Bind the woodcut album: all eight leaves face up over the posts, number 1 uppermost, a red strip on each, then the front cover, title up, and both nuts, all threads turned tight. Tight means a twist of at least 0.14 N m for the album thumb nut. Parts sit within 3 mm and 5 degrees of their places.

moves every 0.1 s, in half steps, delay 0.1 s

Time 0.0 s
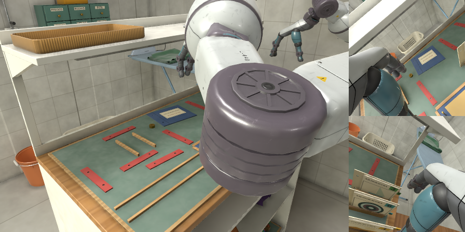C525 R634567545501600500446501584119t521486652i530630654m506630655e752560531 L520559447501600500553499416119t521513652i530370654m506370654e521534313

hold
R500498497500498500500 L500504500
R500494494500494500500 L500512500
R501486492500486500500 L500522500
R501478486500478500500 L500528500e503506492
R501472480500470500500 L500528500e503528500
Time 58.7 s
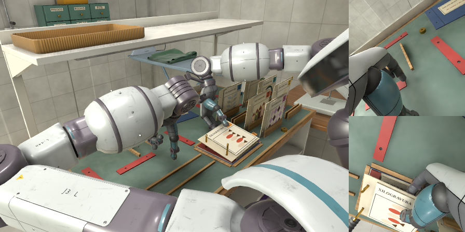C525 R548613464550536421480593530020t522547653i530588656m502586656e631551460 L490619433504600494569493428050t521490653i521394654m509445593e418576343

hold
Rm505505501
Rm505503503 Lt501498500i500502499
R495504504i500499500m503499503 L494500500t501494494i500506493
R491504508499502498500i500498500m500496502 L486498496501500502500t502490487i501508488
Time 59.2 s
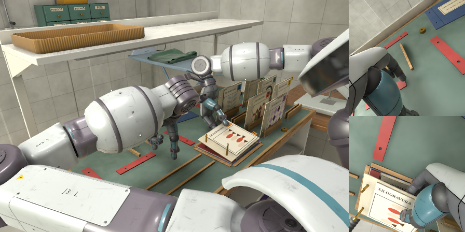C525 R548613464550536421480593530020t522547653i530588656m508588653e632550460 L490619433504600494569493428049t521490653i522395654m509445593e418576343

R486502515499506498500m496496502 L472494492t502489482i502509484
R479500521498508501500i500499500m495498502 L460492490503500503500t502492486i503509487
R474498528498512501500i500501500m495500502e476498500 L451488487504500505500t501492492i502509492
R473494529498514501500m495502500e473498500 L447488485505500503500t500493497i501510497
R477486525500516503500m497504497 L444486485505500503500t500493499i501506500
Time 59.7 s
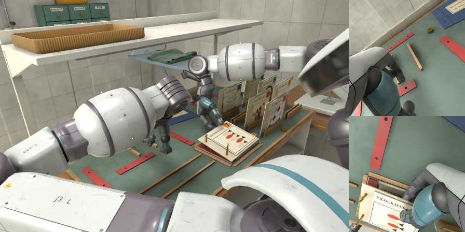C525 R543613470544535417483594531018t522547653i530586656m504585658e626551460 L481617431501600496569496428025t524474634i525411635m509445593e415575332

R485482516501516507500m500508498 L444488485504500505500t500493500i501505500
R505478496505514512500m505509498 L453492488504500505500t500502500
R526480475510510515500i500501500m505502499 L462502490503500503500t500503500i500501500e491496460
R548476458519506518500t500501500i500502499m503497499 L478514493503500503500t500501500
R558466454524500521500m500494500 L488522495t500497500
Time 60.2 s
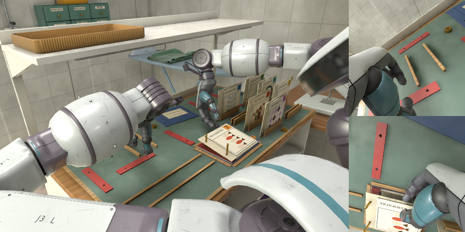C525 R542609470532541414479591536023t522547653i530587656m506594655e634550460 L469615428499600499569500427019t524470633i526417635m509445593e412575322

R559446467527496522500i500502499e615464471 L495530497t500495500
R550426488527496522500m500498500e599460467 L497528500t500499499i500502499
R542412511526496520500e576460468 L500522500t500498499i500504499m500500497
R538408528524496519500e566466469 L500514500t500501500i500501500m500500501
R541412544523496517500e557474471 Lt500499500i500501500m500500499
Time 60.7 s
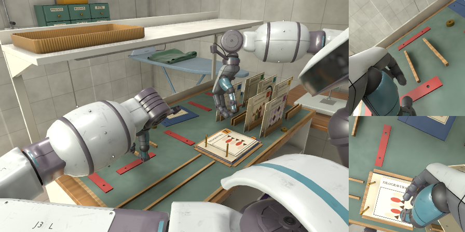C525 R555595465523565428462574555021t522547653i530590655m506588655e661540452 L467622427498600500569501427015t524467633i526419635m509445592e412577319

R546422556522496516500e554486474 Li500498501m500500502
R554440567520496517500e551494476 Lt500499500
R557454575520496517500
R561466579520496514500
R561474582520498514500
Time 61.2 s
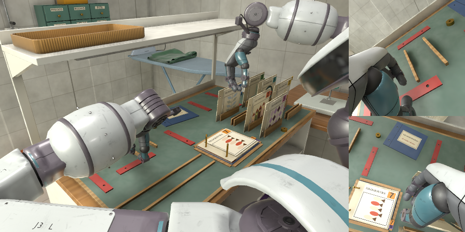C525 R567577481513581443449555567021t522547653i530590655m506588654e676537446 L467622427498600500569502427014t524466633i526418635m509446593e412578319

R562484584520496514500e541514483
R565488584520496514500e542516482
R568492581520496514500e542520482
R570496580519498515500e542526482
R573500580519498515500e543524479
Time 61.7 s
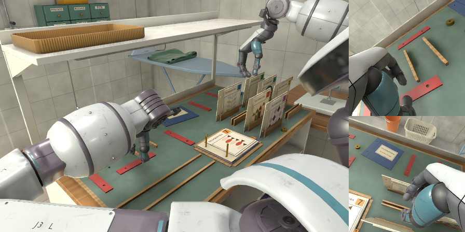C525 R584572503503591460441534573021t522547653i530590655m506588654e687542441 L467622427498600500569502427014t524466633i526418635m509446593e412577319

R574502579522496516500
R576504575524496516500
R579508572526496517500
R581512568526496520500e549534471
R578518565527496522500
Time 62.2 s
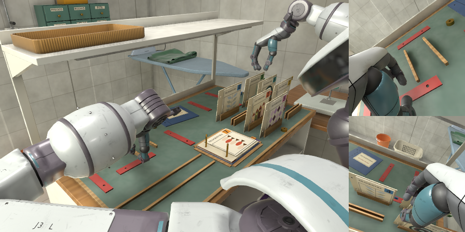C525 R603573525490597478435510575021t522547653i530590655m506588654e698550436 L467622427498600500569502427014t524466633i526418635m509446593e412578319

R573528559528496520500
R565536553526496520500
R550542542520498517500
R533542529515498511500
R515532514
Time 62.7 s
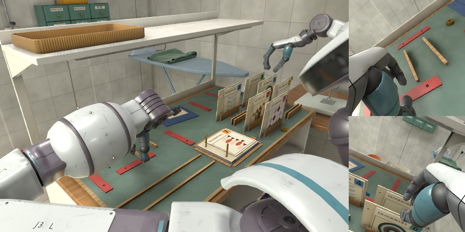C525 R621581540473596499433482572021t522547653i530590655m506588654e709560429 L467622427498600500569502427014t524466633i526418635m509446593e412577319

R504520505504500502500
hold
R500504500
hold
hold
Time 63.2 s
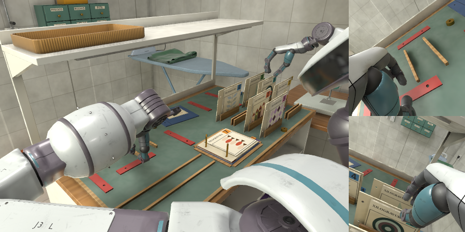C525 R622586542471596503433477571021t522547653i530590655m506588654e710563427 L467622427498600500569502427014t524466633i526418635m509446593e412577319

R500504500 L500506500
R502508499 L500510500
R503518500 L498518501
R504526502498500501500e505502496 L500524503
R503534500e506504498 L500526503
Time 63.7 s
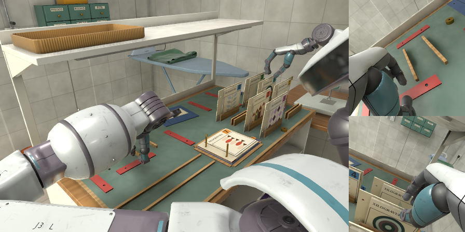C525 R623589542471596503433477571021t522547653i530590655m506588654e711564427 L467625428498600500569502427014t524466633i526418635m509446593e412579319

R503534500e505506496 L500522500
R500534500e503508497 L499516498
R500526500 L500506500
R500520500
R500512500 L500502500
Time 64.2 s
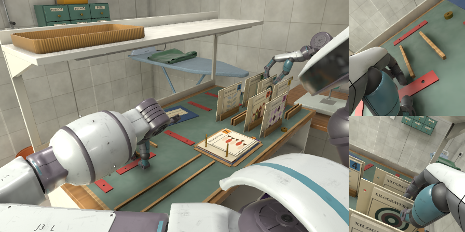C525 R623596542470595503433477571021t522547653i530590655m506588654e712565426 L467629428498600500569502428014t524466633i526418635m509446593e412580319

hold
Li499499500
hold
hold
Rt505523490i500492500m500496500
hold
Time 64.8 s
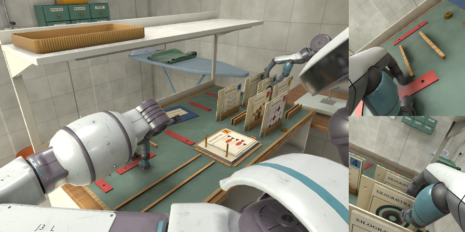C525 R623598542470595503433477571020t522548653i530590655m506588654e712565426 L467629428498600500569502427014t524466633i526418635m509446593e412580319

hold
Rt502512494i500496500
Rt503516491i500493499m499497500
Rt504521488i500489498m499496499
Rt504523485i499486497m499494499
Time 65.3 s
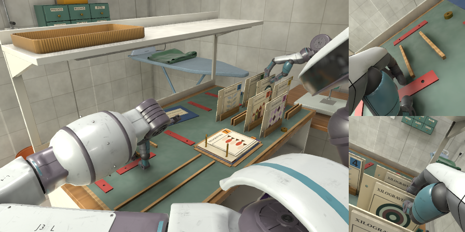C525 R623598542470595503433477571000t526566645i530586656m506586655e712565426 L467629428498600500569502427014t524466633i526418635m509446593e412580319

R500500500t505525482i499482495m500492497 Li499499501
Rt505526482m501490496
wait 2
Rt501503498i500494499m500497499 Lt500497500i500503500
Rt501502499i500490498m501495499 Lt500495500i500505500
Ri500486496m501493498 Li501505500
Ri500482495m501491497 Li501505500
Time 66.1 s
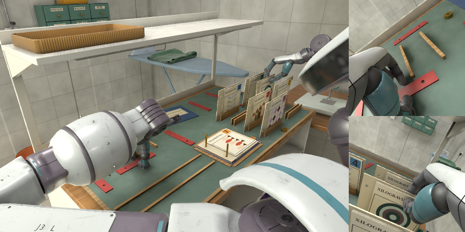C525 R623598542470595503433477571000t526567645i530587656m506586655e712566426 L467629428498600500569502427011t524464633i526420635m509446593e412580319

Rt501508496i500482495m500490497 Lt500502500i500501500
Rt501513494m500490497 Lt500500499i500502499m500500498
Lt500499499i500502499m500501496
Lt500497499i500503499
Lm500500496
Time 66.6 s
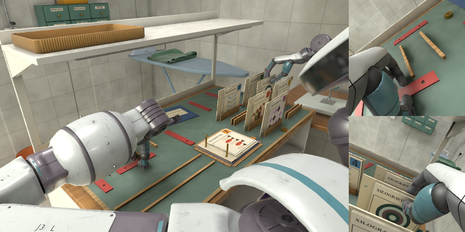C525 R623598542470595503433477571000t526565647i530584655m506583655e712565426 L467629428498600500569502428009t524464633i526423635m509446591e412580319

Rt501510493i499497499m500501499 Li501504499m500500496
Rt501514491i498495499 Lm500500496
Rt501517488i498493498m499501498 Lm500500496
Rt502518488i499487498m499497498 Lm500500496
Rt502519489i500484497m500494498 L500500500
